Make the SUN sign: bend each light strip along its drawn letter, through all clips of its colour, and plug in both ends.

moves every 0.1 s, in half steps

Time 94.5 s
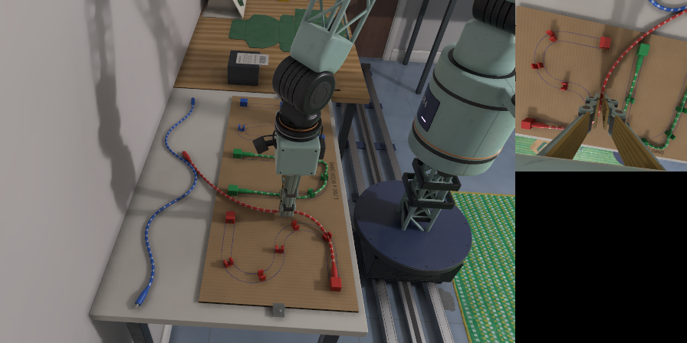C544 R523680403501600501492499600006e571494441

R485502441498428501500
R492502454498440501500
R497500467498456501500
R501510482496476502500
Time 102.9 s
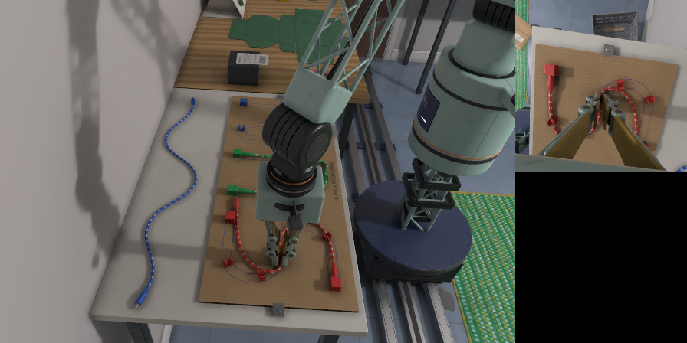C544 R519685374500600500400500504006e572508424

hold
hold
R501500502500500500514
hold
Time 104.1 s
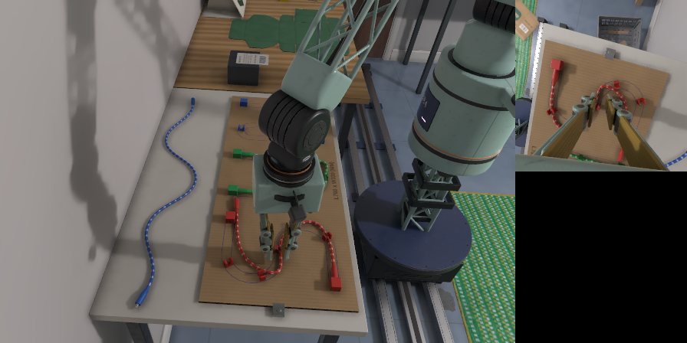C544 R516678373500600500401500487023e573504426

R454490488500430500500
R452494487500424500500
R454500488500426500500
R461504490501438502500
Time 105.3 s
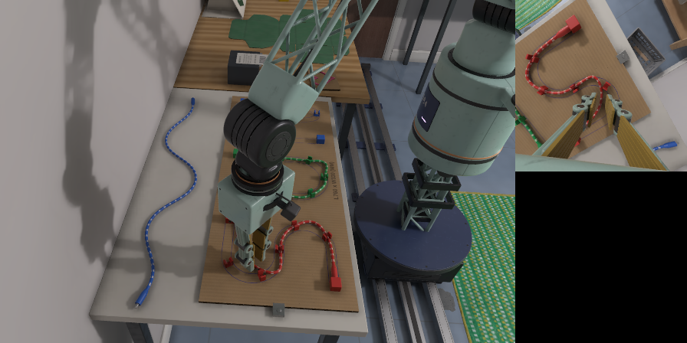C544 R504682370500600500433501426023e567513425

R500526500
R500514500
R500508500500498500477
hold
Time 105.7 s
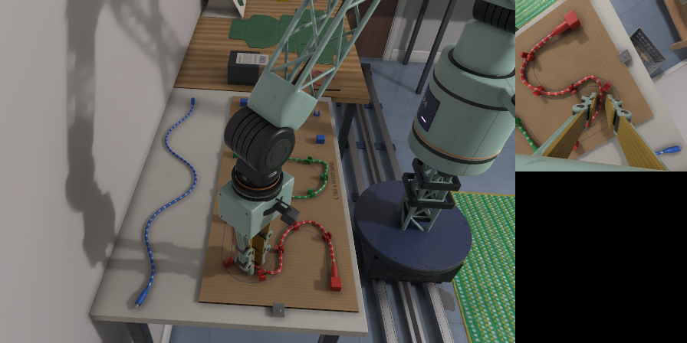C544 R504684370500600500433500426023e566515425

R500502500500500500500
hold
hold
hold
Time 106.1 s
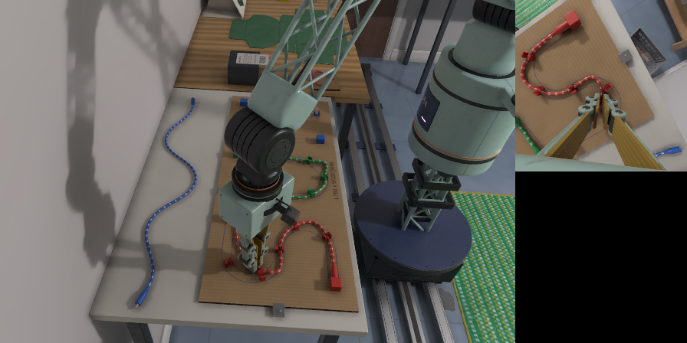C544 R504685371500600501433501426006e566516424

R497498499
R497484499
R497470497498498501500
R498470494498486501500
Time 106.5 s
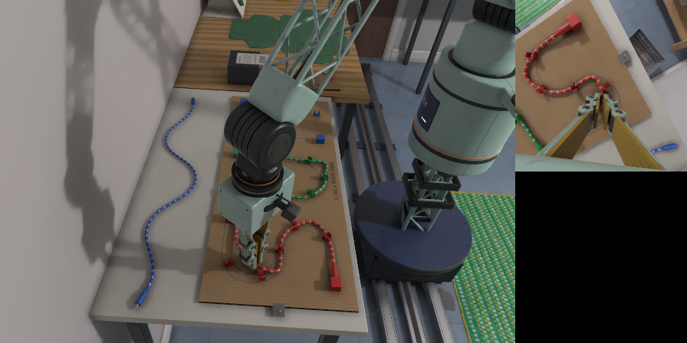C544 R504681371500600500434500424006e566514425

R495482489500472500500
R495494483500454500500
R494498479500440500500
R494500479500432500500
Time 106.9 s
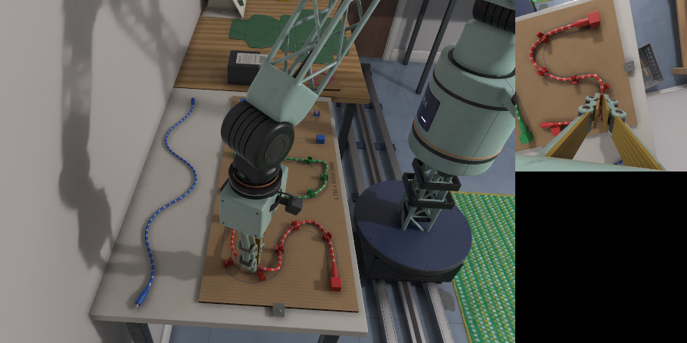C544 R503680367500600500459500409006e567514424

R495500478500432500500
R497498476498432501500
R498500475498434501500
R498500479500444500500
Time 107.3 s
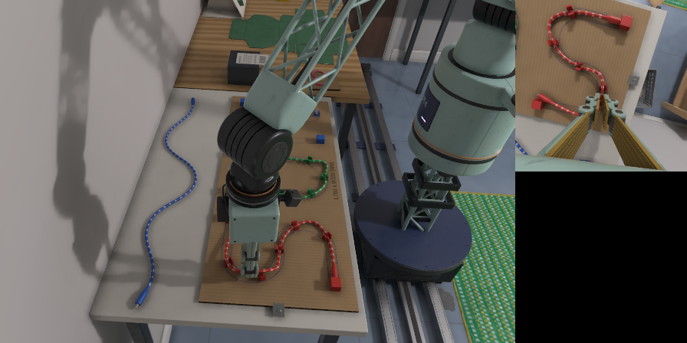C544 R502680362500600500512500401006e567517422

R500502485500460500500
R501508493498478501500
R499516498
R498522501
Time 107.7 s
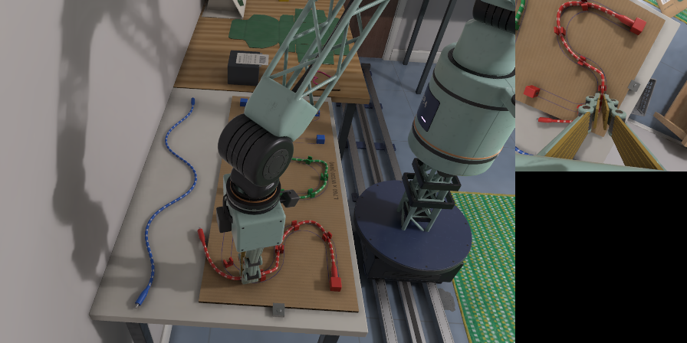C544 R502682361500600500526500403006e567519421

R500522500
R502514499500498500500
R504506500500494500500
R507500501500490500500
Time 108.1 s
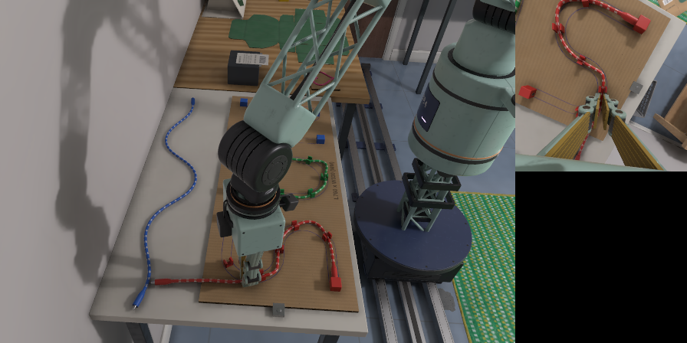C544 R502685361500600500527500404006e566521420

R509500501500490500500
R506500500500492500500
hold
hold
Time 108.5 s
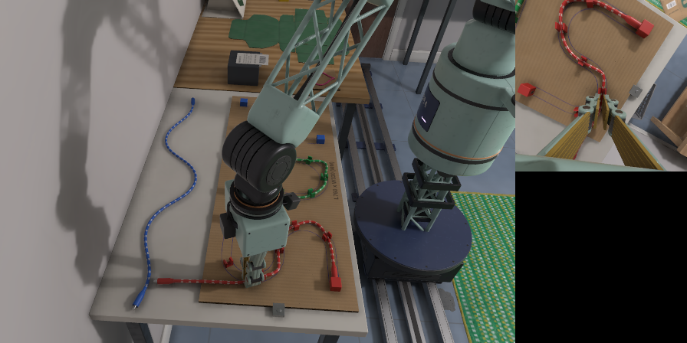C544 R503685361500600500533500405006e567520420

hold
R500500500500500500514
hold
hold
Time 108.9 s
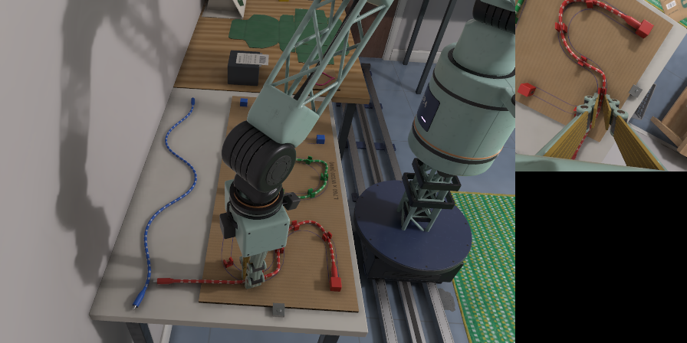C544 R504685361500600500533500405019e567520420

hold
R499502503
hold
R501490502500500500503
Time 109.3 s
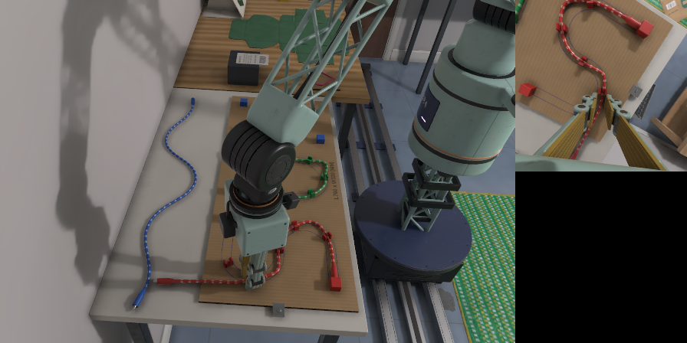C544 R503685361500600500533500405020e567520420

R500470500
R487460499500506500500
R464468495500516500500
R433484495502528499500
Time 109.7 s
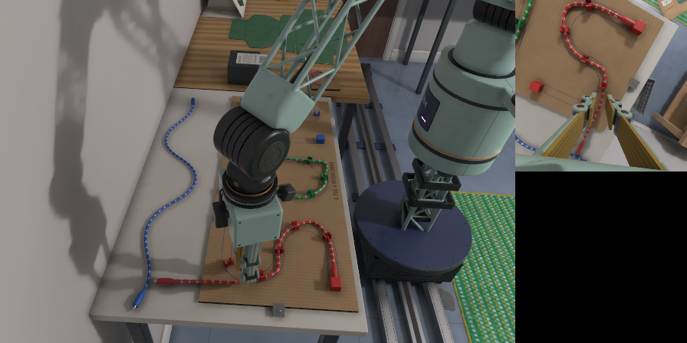C544 R499678361500600500526500403023e567517422

R402490492500540500500
R396496493500542500500
R412504495498536501500
R446508494499522503500
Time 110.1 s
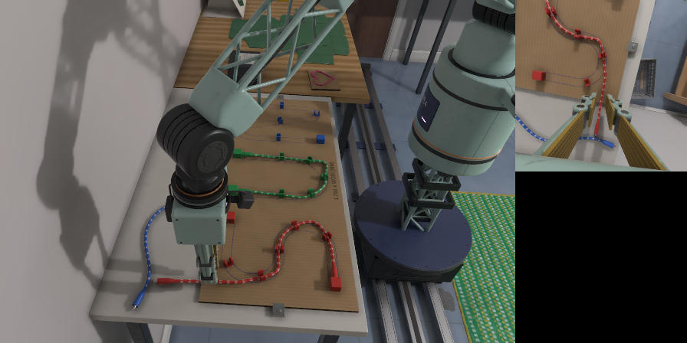C544 R482677360501600501501501400023e558530423

R475504497499510503500
hold
hold
hold
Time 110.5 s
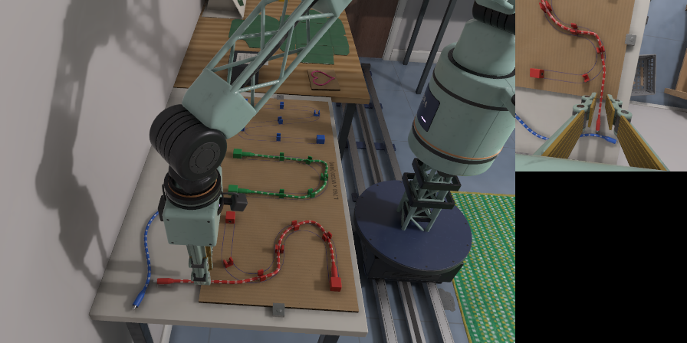C544 R479678359501600500497500400023e556532423

R499516498
R500532500501498502500
R500538500
R500528500
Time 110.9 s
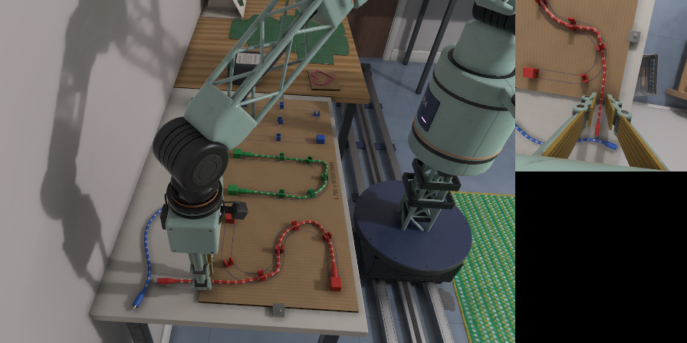C544 R479683359500600501498501400023e556535422

R500514500498500501500
R500508500498500501477
hold
hold
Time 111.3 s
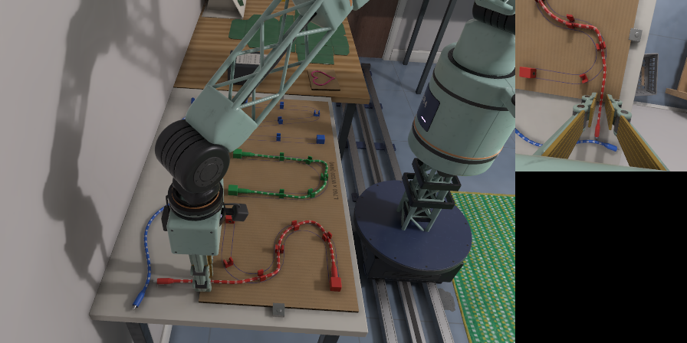C544 R479685359500600500498500400017e555536422

hold
hold
hold
R500498500
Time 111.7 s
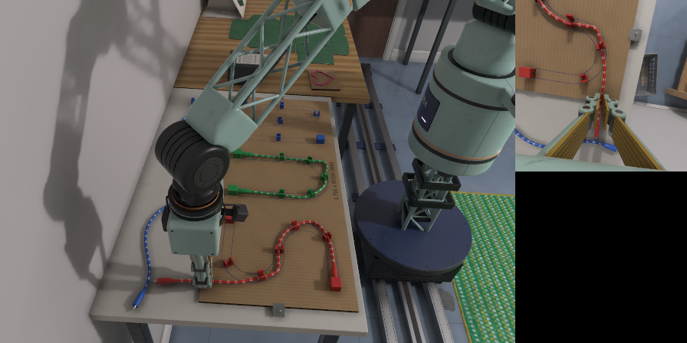C544 R479685359500600500498500400006e555536422

R502484499
R503470501500502500500
R504470509500514500500
R503484518501528497500
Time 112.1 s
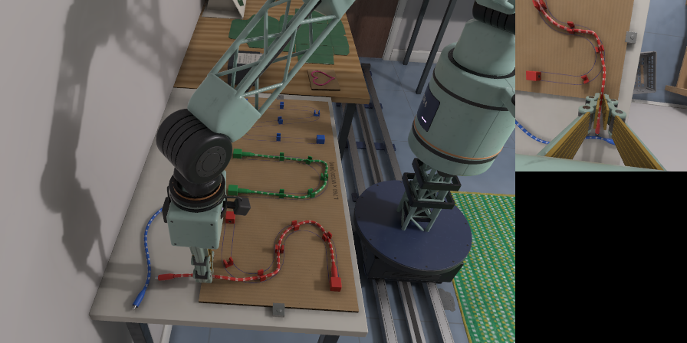C544 R479680360499600500494500400006e556532423

R504498531501548497500
R507498538501560497500
R512498540500566500500
R515498542502568499500
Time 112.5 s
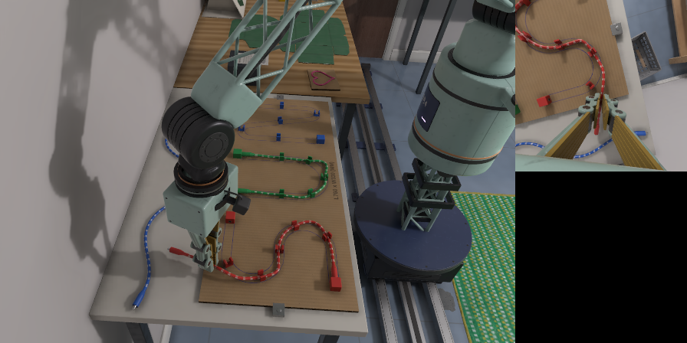C544 R481680368500600499451499413006e556527427

R518500540502570499500
R520500537502568499500
R522500534502568499500
R524500531501566497500
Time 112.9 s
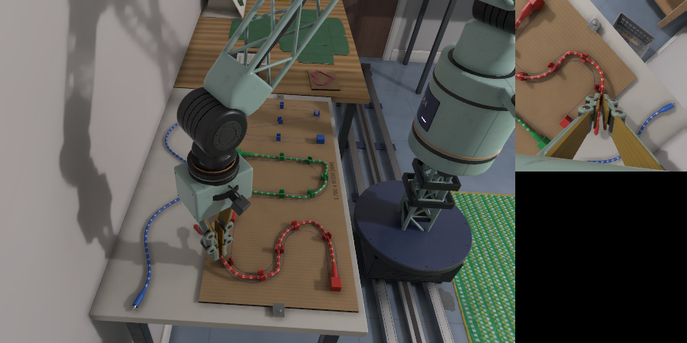C544 R485680375499600500415499447006e557521430

R521498526501556497500
R518502517501540497500
R509510507502522499500
R503518503
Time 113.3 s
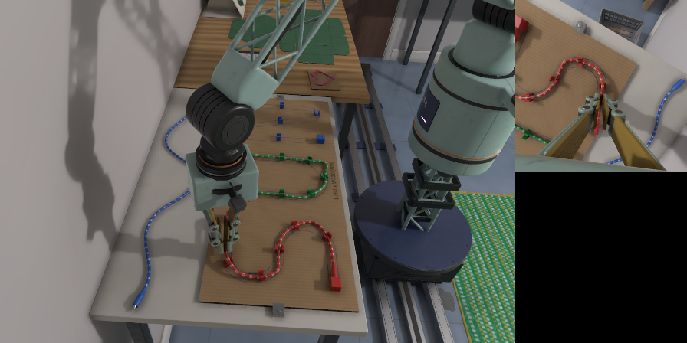C544 R488681378500600500405500470006e558518432

R500524500
R500522500500498500500
R500514496500494500500
R501508493500490500500
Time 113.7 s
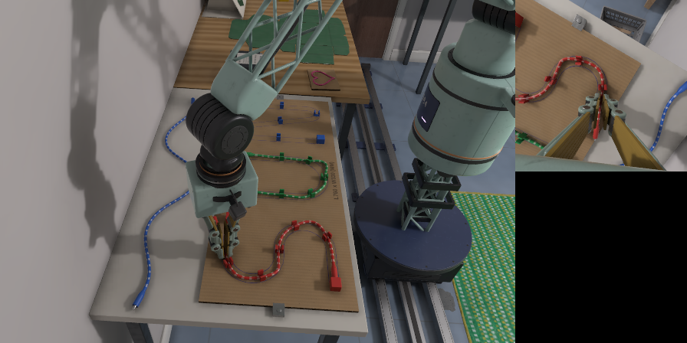C544 R488685378500600500405500468006e557521431

R502502488500482500500
R503502486498476501500
R501502491498482501500
R500502496
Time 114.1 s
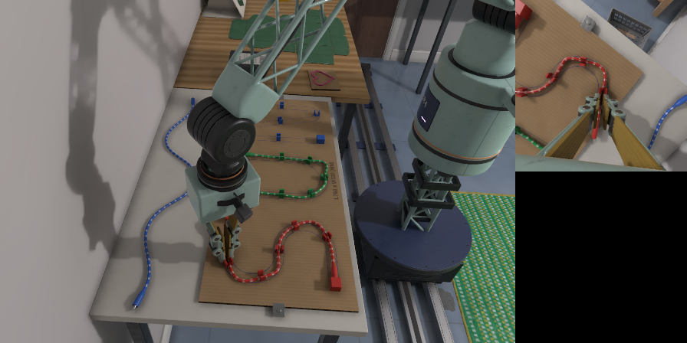C544 R488685376500600500410500456006e558521429

hold
hold
hold
R499502498500500500514
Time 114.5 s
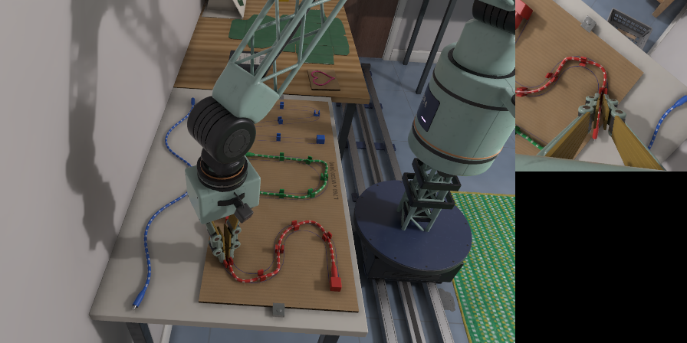C544 R488685376500600500410500456006e558521430

hold
hold
hold
hold
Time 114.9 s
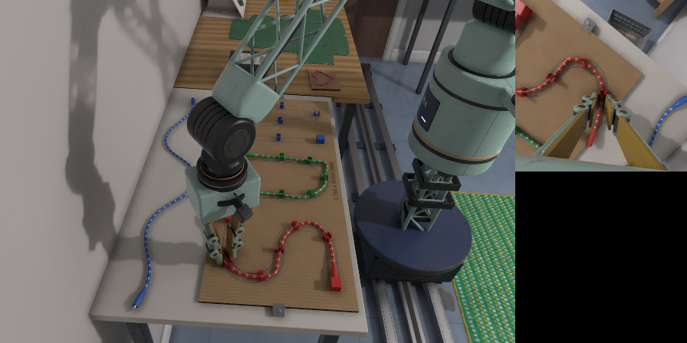C544 R488685376500600500410500456020e558521429

hold
R501492502500500500503
R501470502
R494460511500502500505
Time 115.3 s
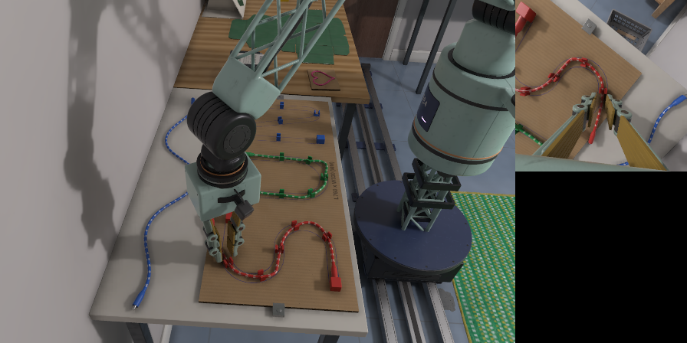C544 R488683376500600500410500456023e558519430

R486466529500504500500
R475484555500506500500
R465488579499506498500
R464492586499508498500
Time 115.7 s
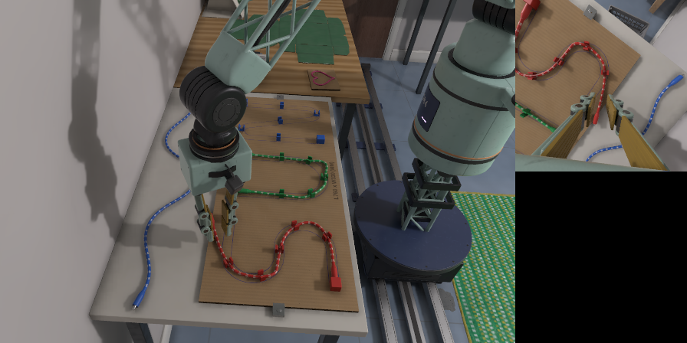C544 R483677388500600500409500459028e557514437

R468502571
R481506544502504499500
R490504519
hold
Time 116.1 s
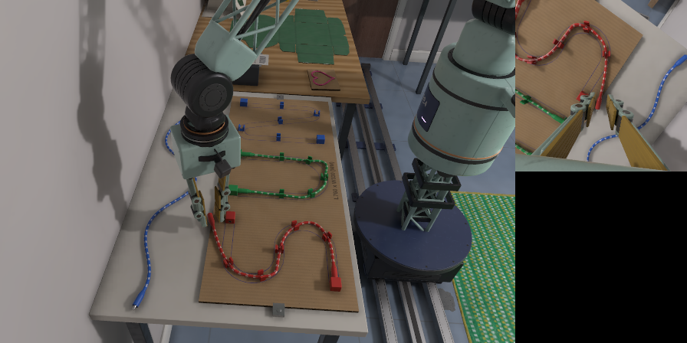C544 R479678396501600499408500462028e553514443

hold
hold
R500502506501506502500
R500504511501512502500
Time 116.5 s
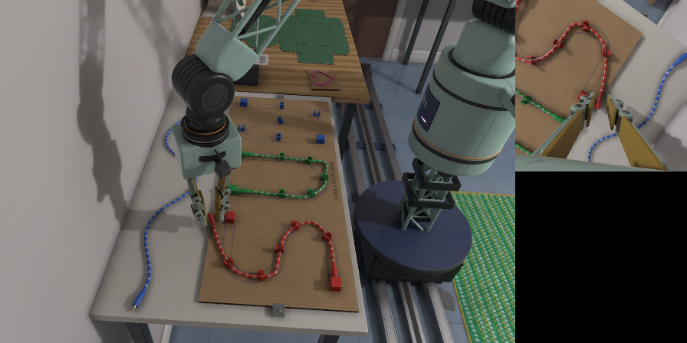C544 R479678397500600500407500464028e553514443

R502506514500516500500
R501510513500516500500
R501518508
R501526502
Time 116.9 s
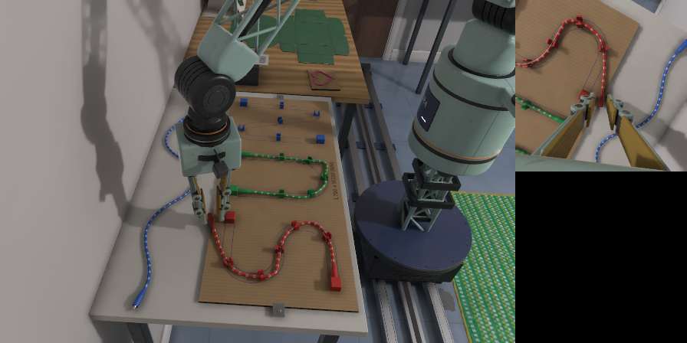C544 R479680399500600500404500472028e552514444

R500528500
R500522500
R500512500
hold
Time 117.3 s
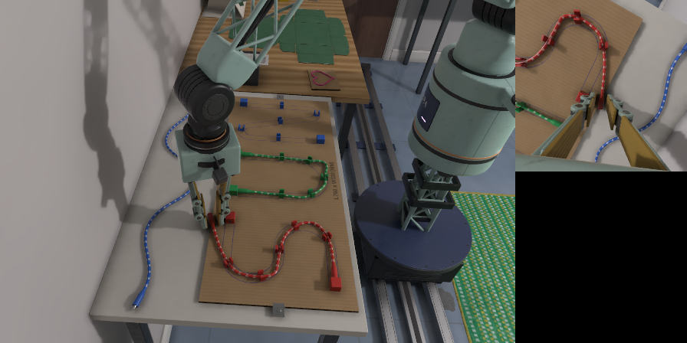C544 R479684399500600500404500472028e551517443

hold
R502502499500500500472
hold
hold
hold
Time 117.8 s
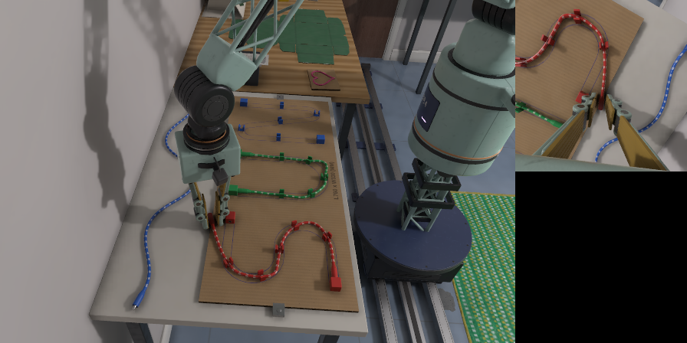C544 R479685399500600500404500472023e551517443

R500500500
hold
hold
hold
R500498496500502500500
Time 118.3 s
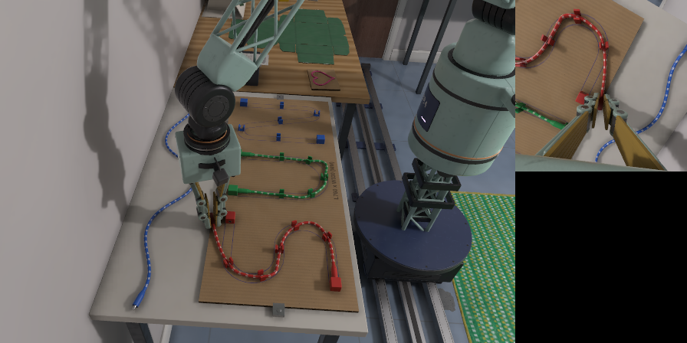C544 R479685399500600500404500472011e551517443

R499494487
R502494480500508500500
R510496472500516500500
R518500471500522500500
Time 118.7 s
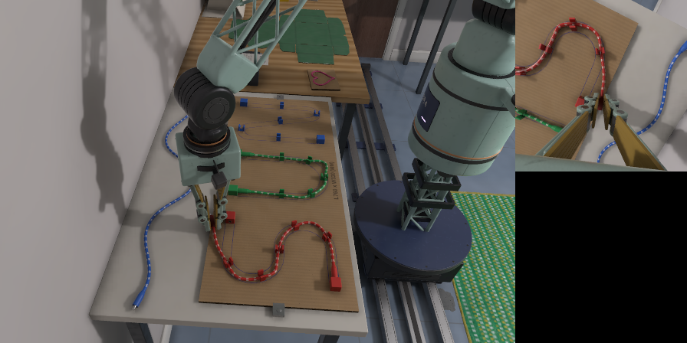C544 R480684396500600500403500476011e552517441

R526500474500526500500
R530500479500526500500
R534500484498524501500
R532500489500520500500
